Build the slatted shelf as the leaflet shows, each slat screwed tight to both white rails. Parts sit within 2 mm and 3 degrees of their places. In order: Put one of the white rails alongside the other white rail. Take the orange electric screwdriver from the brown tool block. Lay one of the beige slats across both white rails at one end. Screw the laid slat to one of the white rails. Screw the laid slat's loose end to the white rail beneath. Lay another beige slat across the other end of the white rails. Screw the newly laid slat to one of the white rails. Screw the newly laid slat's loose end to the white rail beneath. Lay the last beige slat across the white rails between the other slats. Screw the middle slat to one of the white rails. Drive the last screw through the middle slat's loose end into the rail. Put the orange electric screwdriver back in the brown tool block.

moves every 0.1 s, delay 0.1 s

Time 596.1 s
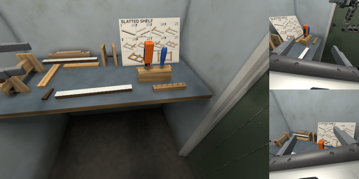C542 R540493342448507585585493552110e604552289 L428534323590507543542512410110e397583254

hold
R497505502 L505500501499500501500
R493513504500501500500 L514501502497499503500
R485518511500502500500 L525504504496499506500
R476518519500502499500 L534509505495499507500
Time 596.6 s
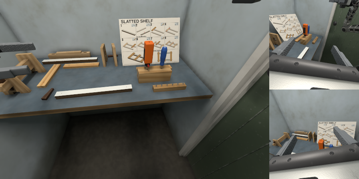C542 R538496343449507586586493551110e603553289 L433534323589511543542511410110e396583254

R468519528497502498500 L541515506494498508500
R464519533493502496500 L547519506492498509500e504500507
R464519535489500494500 L550521507492498510500e505498513
R465519535485498493500 L550522507492498510500e506496517
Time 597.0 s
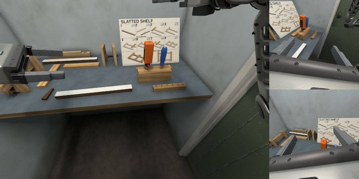C542 R524505356452515586587493549110e593555296 L451541326586527543543507410110e397582256

R468520533483497493500 L549523507491497510500e508495521
R471519530483496493500 L549523506491497510500e513495525
R474519527484495493500 L546522506492498509500e517497526
R476518525486495493500 L542521505494499508500e520498524
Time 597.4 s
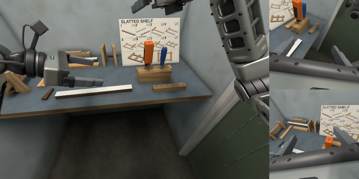C542 R510513370451541577584497555110e580547305 L473551328579545542546503411110e401580265

R478517520488495494500 L535519505495499507500
R480515513491495496500 L528517504496499505500
R483511505494497497500 L520514502497499504500
R487506498497499499500 L513511501497499503500
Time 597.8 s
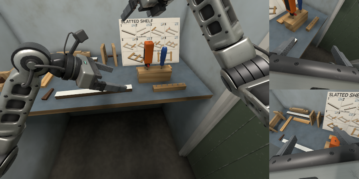C542 R502520377450555567580499561110e569541309 L486558330574554540547501411110e409580274

R492502495499499500500 L506507501
R498501497 L502503501
hold
hold
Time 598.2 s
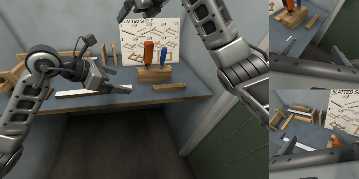C542 R498521376449558564579500562110e567540309 L490561331572557539547500412110e411580275

hold
Le506504500
Le514509500
Le519512499
hold
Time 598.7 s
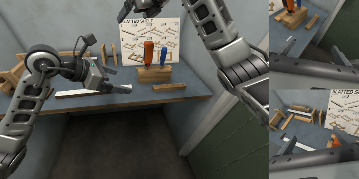C542 R498521376449558564579500562110e567540309 L490561331572557539547500412110e414582275

Le507503500
hold
hold
hold
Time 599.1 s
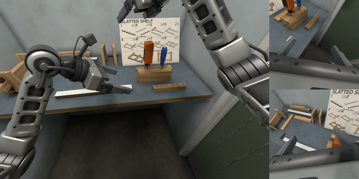C542 R498521376449558564579500562110e567540309 L490561331572557539547500412110e418584275

R500496500e498498500 L500496500e500496500
R500489500e498490500 L500489500e500488500
R499482500e500482500 L500482499e500481500
R500480500e501480500 L500481499e500480500
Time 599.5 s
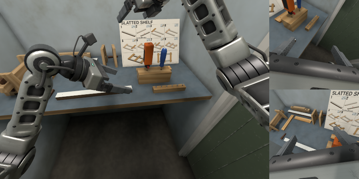C542 R498521376449558564579500562110e567540309 L489561331572557539547500412110e418584275

R500485500e500485500 L500485500e500484500
R500493500 L500493500e500492499
hold
hold
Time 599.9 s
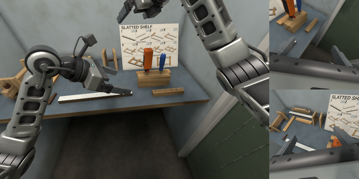C542 R498522376449558564579500562110e567540309 L490562331572557539547500412110e418585275

hold
hold
B500500502
B500500509
B500500520
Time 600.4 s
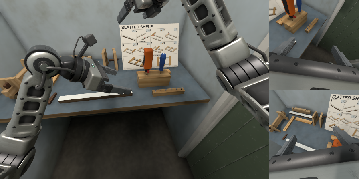C542 R498521376449558564579500562110e567540309 L489561331572557539547500412110e418584275

R499500500 B500500532
R498500500 L499500500 B500500543
B500500552
L499500500 B500500560
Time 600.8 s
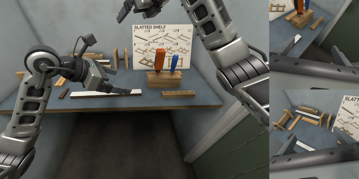C542 R498521376449558564578500562110e568540308 L489561331572557539547500412110e418584276

B500500566
R499500500 B500500572
B500500576
L499500500 B500500578
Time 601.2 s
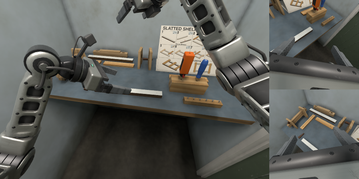C542 R497521376449558564579500562110e569540307 L489561331572557539547500412110e419584277

B500500578
B500500577
B500500574
B500500570
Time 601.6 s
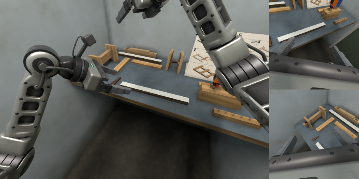C542 R497521376449558564579500562110e569540308 L489561331572557539547500412110e419584277

L501500500 B500500563
B500500556
B500500547
R501500500 B500500537
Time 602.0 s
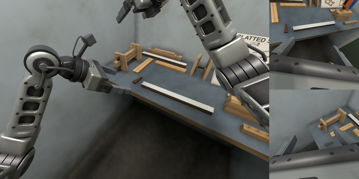C542 R497521376449558564579500562110e568540308 L489561331572557539547500412110e418584276

L501500500 B500500526
R502500500 B500500515
R502500500 L502500500 B502500505
B509500500
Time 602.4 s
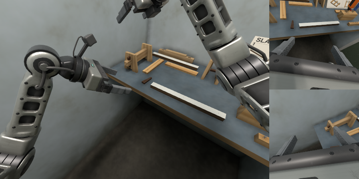C542 R498521376449558564579500562110e567540309 L489561331572557539547500412110e418584275

L500500501 B520500499
B532500499
B543500500
B551500500
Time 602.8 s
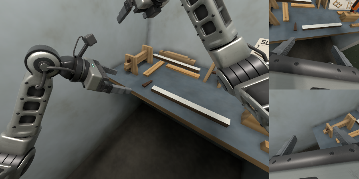C542 R498521376449557564579500562110e567540307 L490561331572557539547500412110e418584272

B558500500
B563500500
B565500500
R500500500 B565500500
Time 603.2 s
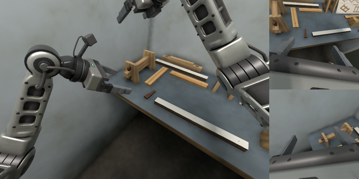C542 R498521376449558564579500562110e567540306 L489561331572557539547500412110e418584271

B563500499
B558500499
B552500500
B544500500
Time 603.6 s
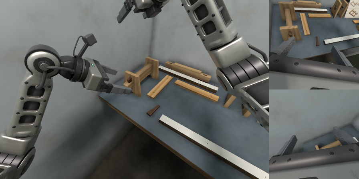C542 R498521376449558564579500562110e567540309 L489561331572557539547500412110e417584274

B534500500
B522500500
B510500500
B502500498
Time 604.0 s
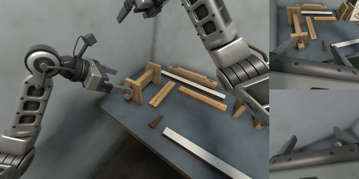C542 R498521376449558564579500562110e567540309 L489561331572557539547500412110e418584274

B499500492
B499500485
B500500478
R501500500 L501500500 B501500472
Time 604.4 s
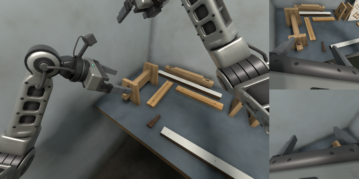C542 R498521376449558564579500562110e566540310 L489561331572557539547500412110e417584274

B501500465
B500500458
R501500500 B500500452
B500500447
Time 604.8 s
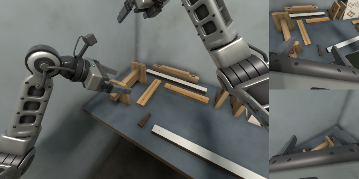C542 R498521376449558564579500562110e567540309 L490561331572557539547500412110e418584275

L501500500 B500500442
B500500437
R501500500 B500500432
B500500428
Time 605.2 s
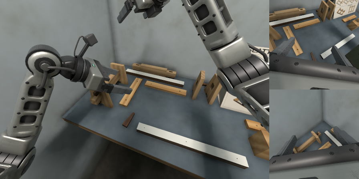C542 R498521376449558564579500562110e565540311 L490561331572557539547500412110e416584273

B500500425
B500500423
R500500500500501500500 L500500500 B500500420
B500500418
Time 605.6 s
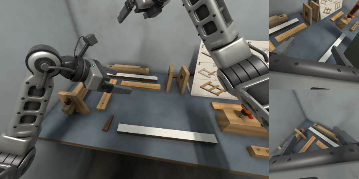C542 R499521376449558564579500562110e564540311 L490561331572557539547500412110e416584272

B500500416
B500500416
B500500416
B500500417
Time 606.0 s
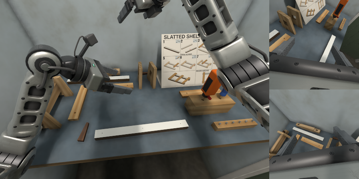C542 R499521376450557565579500561110e564540311 L490561331572557539547500412110e416584272

B500500418
B500500420
B500500422
B500500424
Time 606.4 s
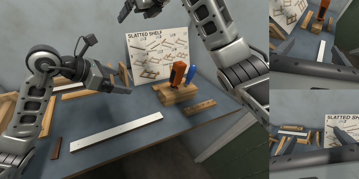C542 R499521376450557565579500561110e564540311 L490561331572557539547500412110e416584272

B500500428
B500500432
B500500436
B500500441
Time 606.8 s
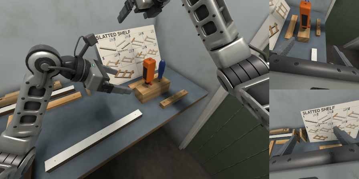C542 R499521376450557565579500561110e567540309 L490561331572557539547500412110e418584275

B500500447
R499500500 B500500452
L499500500 B500500458
B500500465
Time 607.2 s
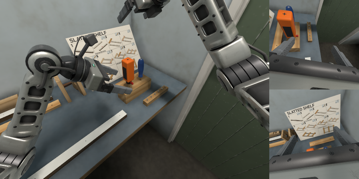C542 R499521376450557565579500561110e567540309 L490561331572557539547500412110e418584275

R499500500 B500500471
B500500478
B500500484
R499500500500499500500 L499500500 B500500491
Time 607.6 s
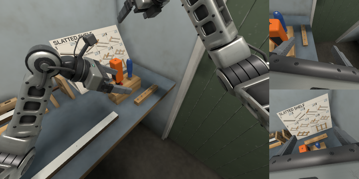C542 R498521376450557565579500561110e566540310 L490561331572557539547500412110e417584274

hold
R499500500
hold
hold
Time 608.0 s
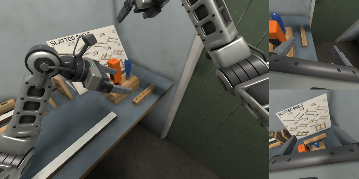C542 R498521376449557564578500562110e567540309 L490561331572557539547500412110e418584275

hold
R499505494500499500464 L493493498500499501460
R499512488500498500500 L484487495499499501460
R498521483500497500500 L474484494499498502460
R497528480500497500500 L465484494499498502484
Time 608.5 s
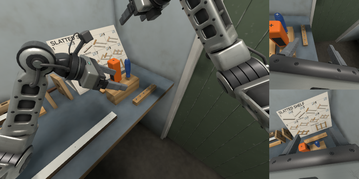C542 R498524374448557564578500563074e568543309 L486559330571558539548500412071e416583275

R497535477500496500500 L456486493499498502500
R496540474500496500500 L450489493498497503500e475491489
R495542474500495500500 L447492493498497503500e473491485
R494543475500495500500 L446494493498497503500e464485477
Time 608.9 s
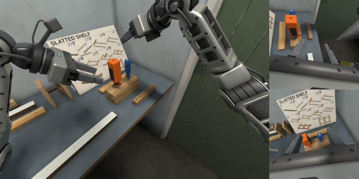C542 R497536365445557561575500567074e574555304 L471553327569560541551500414055e405578272

R493543477500496500500 L446496494498497503500e464483474
R492542479500496500500 L446497494498496503500e466482471
R490539484499496499500 L446499494497496503500e469482470
R488534490499497499500 L446499495497496503500e475483472
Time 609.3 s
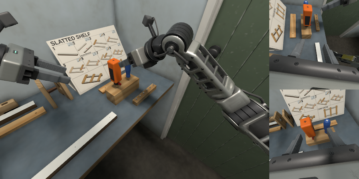C542 R493557354441557557570500572074e579568297 L444550324563565542556500417055e390572261

R485525498500498500500 L446500495498496503500e476479469
R485518505 L445502495498496504500
R487510508500499500500 L445503494497496504500e484482474
R492505508 L446504495497497503500e486482476
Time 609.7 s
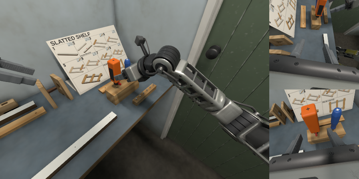C542 R487568352439557555567500574074e576573294 L420550322557569544561500420055e380564249

R496501504 L446505495498497503500e489484480
L446506494497496504500e490483481
R500500500 L447508495497496504500e492483485
L447510495497496503500
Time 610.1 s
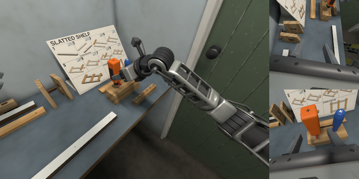C542 R485570354439557555567500574074e574573295 L397552320552574544565500424055e375556239

L447514495497496503500e495486491
L448516496498496503500e494483492
L449519496498497503500e495483495
L451524496498497503500e496487501
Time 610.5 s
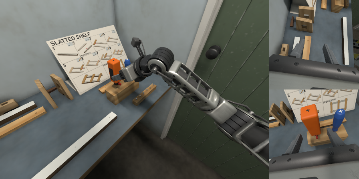C542 R485570354439557555567500574074e574573294 L376557318547577543568500427055e372550235

L454530497498497503500e499494504
L458535499498497503500
L466541500498497502500
L474545501498498502500
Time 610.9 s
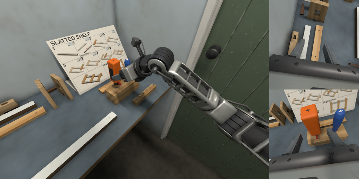C542 R485570354439557555567500574074e574573294 L354570316542580543571500430055e371546237

L483546502498498502500
L490543503
L496537503
L499530503
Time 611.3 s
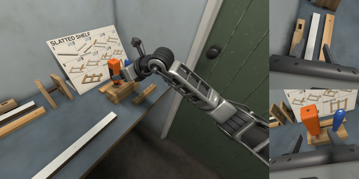C542 R485570354439557555567500574074e574573294 L345589317540582542573500432055e373551242

L502522503
L502514503
L501507501
hold
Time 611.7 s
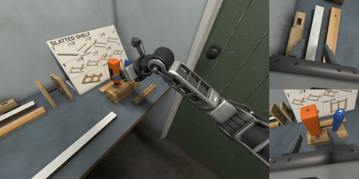C542 R485570354439557555567500574074e574573294 L345599318539582542573500432055e375555243

hold
hold
R491504509 L502508503
R482508517 L503517504
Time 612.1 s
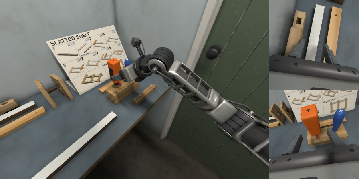C542 R485570354439557555567500574074e574573294 L345600318539582542573500432055e375555243

R478509520500499500500 L503521505
R479508518 L503519504
R483507514 L504516503
R488505511 L502512502
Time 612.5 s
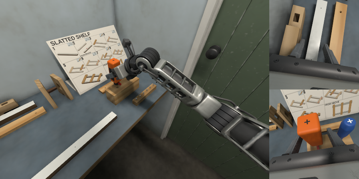C542 R476574362439558554566500575074e566572297 L347608320539582542573500432055e376558246

R494502506 L501506501
hold
hold
R500500500500500500460 L500499500500500500460
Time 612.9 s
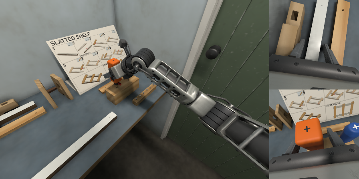C542 R473575365439557554566500575074e563571298 L348611320539582542573500432055e377559246

R500500500500500500460 L500500500500500500460
R500500500500500500460 L500500500500500500460
R500500500500500500460
hold
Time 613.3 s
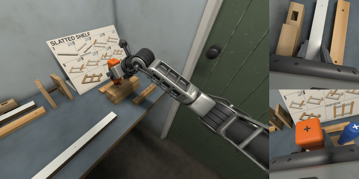C542 R473575365439557554566500575042e562571298 L348611320539582542573500432033e377559246

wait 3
R500489500 L499490500
R500479500 L500479500
R501470499 L501467500500500501500
R501471499 L502459500e495489492
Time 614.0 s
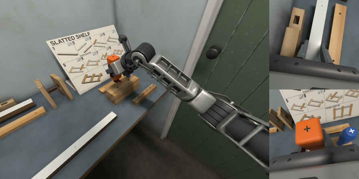C542 R473569365439558554566500575042e562569300 L348605320539582542573500432033e376558245

R500471499 L504452500501500501500
R501471499 L507448501502500501500
R510470495 L510446501502500501500
R521473491 L511446502502500502500
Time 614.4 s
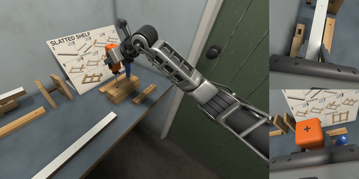C542 R474557364439558554566500575042e561563303 L350584321537582544574502432033e373552241

R534486485 L513447502502501503500
R542501481e534513487 L514447502503501502500
R542513481 L516448502503500502500
R535519484 L518449502503500503500
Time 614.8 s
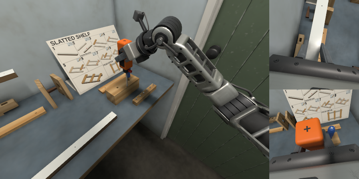C542 R489553357439557554566500575042e572564301 L355561322535581546573507432033e371544239

R524522489499501499500 L520450503503500503500
R513523494 L523451504504500503500
R505520498500500500500 L526454504504500503500
R502515499 L530457504503500503500e502492516
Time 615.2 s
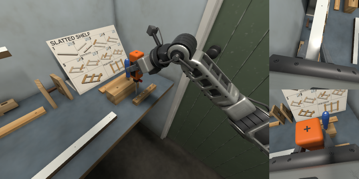C542 R498563353440558554567500574042e582570293 L365539323530581551573514433033e371538241

R500507500 L536462505503500503500e501489512
L542470506503499502500e502493512
L547486506e502500509
L549503506500499499500e501504503
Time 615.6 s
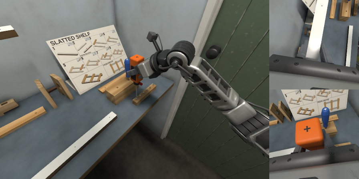C542 R498566353439558554567500575042e583572291 L382525325527580554573520435033e371535247

L546521505498499497500e500508497
R501499499 L540534504498500496500
L534542503497500496500
L529546502496499496500e498508485
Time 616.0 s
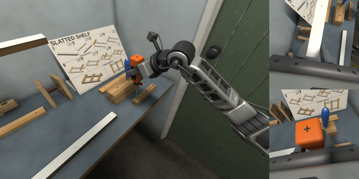C542 R498565353439558554567500575042e583572291 L399533327528580553575517435033e371538246

L525548502497499497500e499508487
L522549502497500497500
L519550501497500497500
L517551501497500497500
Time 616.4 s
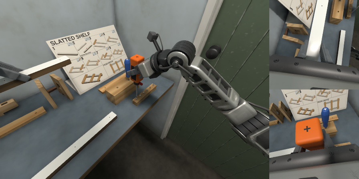C542 R498565353439558554567500575042e583572291 L411557328533581549576508435033e371541240

L515551501497500498500
L514551500497500498500
L511552500498500498500
L509551500498500498500
